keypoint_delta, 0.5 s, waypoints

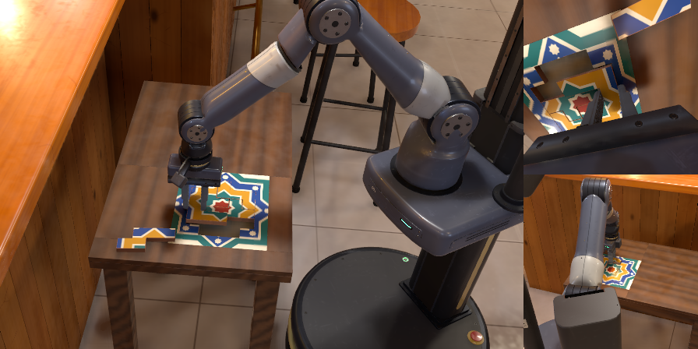R -71 980 1009, 0 100 0, -100 0 3, 28. Camera 1762, 5 66 75, 100 -8 0

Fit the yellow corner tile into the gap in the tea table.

R500509500472500500527500498
